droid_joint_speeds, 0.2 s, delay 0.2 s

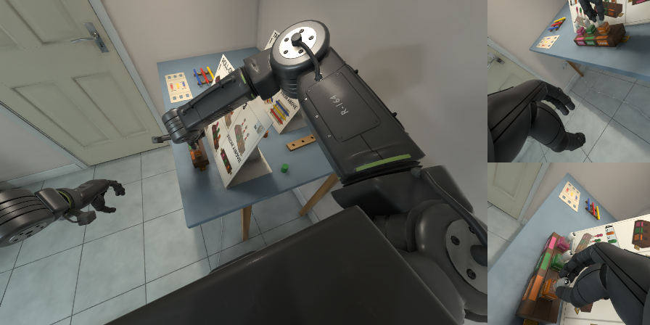R joints 105 11 -122 95 63 -68 110, 556 -13 88, 0 0 -100, 96 -26 0, 11, tips 14 27 104, 21 51 105, 7 52 104, -9 36 47, -18 35 43. L joints 107 78 -124 135 51 -49 52, 423 242 98, 0 0 -100, -94 33 0, 36, tips 13 -15 104, 20 -63 105, 6 -63 105, -8 -34 55, -18 -32 50. Torso joints 721. Base. Camera 120 -26 540, 53 -22 -82, -38 -92 0

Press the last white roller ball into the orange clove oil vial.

[0.02, 0.01, 0.03, 0.01, 0.03, -0.02, -0.03, 0.77, 0.000, -0.009, 0.001, 0.000, 0.009, 0.000, 0.000, 0.000, 0.000, 0.000, 0.000, 0.000, 0.000, 0.000, 0.000, 0.00, 0.00, 0.00, 0.00, 0.00, 0.00, 0.00, 0.56, 0.000, 0.000, 0.000, 0.000, 0.000, 0.000, 0.000, 0.000, 0.000, 0.000, 0.000, 0.000, 0.000, 0.000, 0.000, 0.000, 0.000, 0.000, 0.00]
